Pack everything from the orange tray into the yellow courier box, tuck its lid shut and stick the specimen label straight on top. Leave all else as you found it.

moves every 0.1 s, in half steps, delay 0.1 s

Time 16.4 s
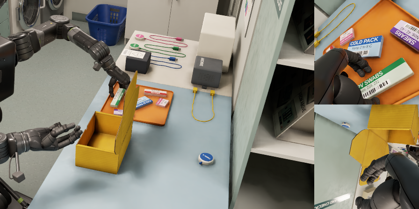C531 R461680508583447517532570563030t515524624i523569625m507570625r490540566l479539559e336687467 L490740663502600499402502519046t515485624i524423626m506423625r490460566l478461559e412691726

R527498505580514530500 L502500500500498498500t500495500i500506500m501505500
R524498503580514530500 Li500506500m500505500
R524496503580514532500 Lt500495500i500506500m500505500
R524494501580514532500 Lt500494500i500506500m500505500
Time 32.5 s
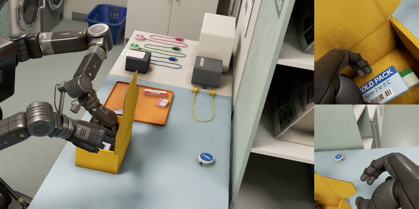C531 R479684507524567570594500467030t515524624i523569625m507570625r490540566l479539559e374689477 L481728566503600500402503519061t516497624i524422625m507422625r490457556l478459551e465666649

L501426564500486500500t499495500r500501504e488470556
L506454594500480500500t500495500r500499505e488484576
L508482612500478502500t500496500r500501505l500499503e487500590
L510492618500476502500e484506592
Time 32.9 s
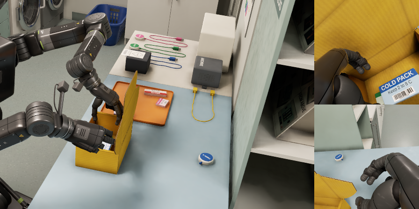C531 R479684507524567570595500467030t515524624i523569625m507570625r490540566l479539559e375689477 L481713576503600500401503511066t515495624i524414625m507414625r490459562l479461556e462658659

L509494618500474500500r500500502l500500502e480510593
L507494618502474500500r500500501l500500501e474510593
L507496618502474500500l500500501
L509496618500476500500
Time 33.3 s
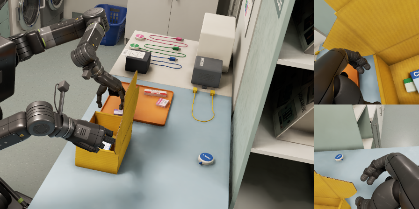C531 R479684507524567570595500467030t515524624i523569625m507570625r490540566l479539559e375689477 L483712599503600500400503495064t515493624i524414625m507414625r490460566l478461558e458660678

L511496618500474500500
L516498615500472500500l501501501
L522502610502468500500e461528567
L536508609502460502500e465522552
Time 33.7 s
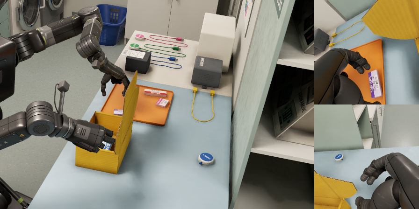C531 R479684507524567570595500467030t515524624i523569625m507570625r490540566l479539559e375689477 L486712622503600500403503477064t515493624i524414625m507414625r490460566l478461559e450666695

L547512604502454500500
L560518594500448500500
L570524587500444500500
L575526581500442500500
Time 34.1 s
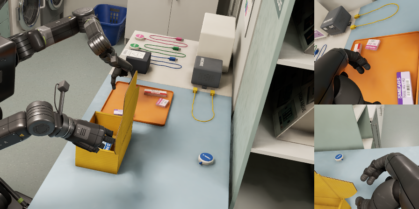C531 R479684507524567570594500467030t515524624i523569625m507570625r490540566l479539559e375689477 L494714643502600501414502450064t515493624i524414625m507414625r490460566l479461560e445671704

L577526578502440500500
L579526578502440498500e521496474
L581526578502438498500
L581526578502440498500
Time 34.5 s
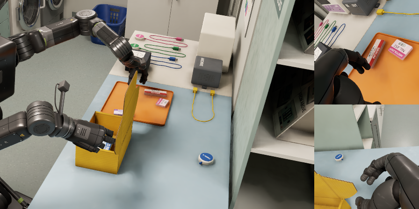C531 R480684507524567570594500467030t515524624i523569625m507570625r490540566l479539559e375689477 L510720659501600501440501420064t515493624i524414625m507414625r490460566l479461560e447673702

L578528574502440498500
L574532573500442498500
L567536565500448498500
L547538543500464498500
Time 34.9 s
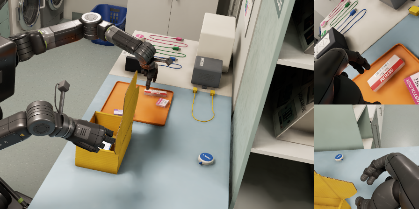C531 R480684507524567570594500467030t515524624i523569625m507570625r490540566l479539559e375689477 L525726674500600502477502403064t515493624i524414625m507414625r490460566l479461560e454673693

L524536520502482498500
L506522503e506502485
L500508500e505498491
hold
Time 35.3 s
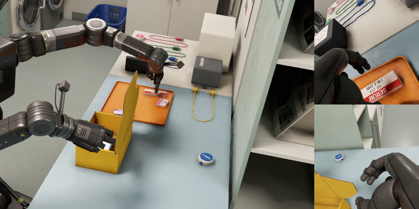C531 R480684507524567570594500467030t515524624i523569625m507570625r490540566l479539559e375689477 L532734681500600502494502400064t515493624i524414625m507414625r490460566l479461560e458676687

hold
hold
hold
hold
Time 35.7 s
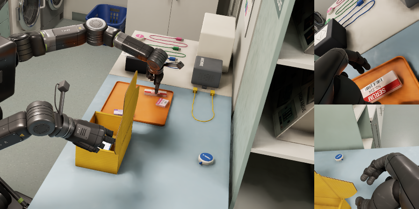C531 R480684507524567570594500467030t515524624i523569625m507570625r490540566l479539559e375689477 L532734680501600502494502400064t515493624i524414625m507414625r490460566l479461560e458676686

L496494496
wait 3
Lt500497500i500502500m500502500
L496500498500502500500i500501500m500501500
L496510496t500491500i499504500m500504499r500500498l500499498
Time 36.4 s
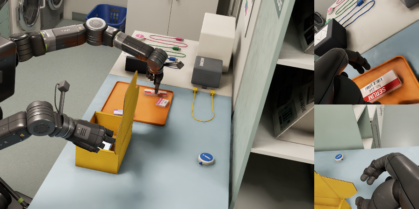C531 R480684507524567570595500467030t515524624i523569625m507570625r490540566l479539559e375689477 L532734680501600502494502400063t515492624i524415625m507414625r490460566l479461560e458676686

L495524494498498500500t500498500i500501500m500501500r500499500l500499500
L498530496t500492500i500505500m500504500r500500499l500500499
L498528498t499502500i500501500m500501500r500500501l500500501
L498516498m500501500
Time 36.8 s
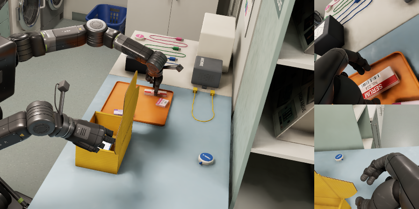C531 R480684507524567570594500467030t515524624i523569625m507570625r490540566l479539559e375689477 L532738679500600501494501400054t516486624i524418625m507417625r490460565l479460559e458678686

Ll500500501
Lt500502500i500499500
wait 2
L498496500500502500500t500495500i500505500m500505500
hold
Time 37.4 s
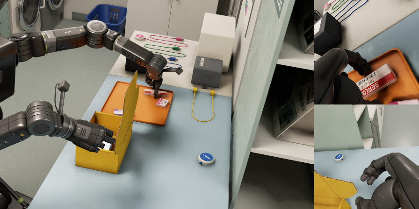C531 R480684507524567570595500467030t515524624i523569625m507570625r490540566l479539559e375689477 L532740679500600501494501400055t515488624i524418625m506418625r490460566l478461560e459679686

Lt500495500i500505500m500505500
Lt500496500i500505500m500505500
L496496498502498500500t500496500i500505500m500505500
Lt500496500i500505500m500505500
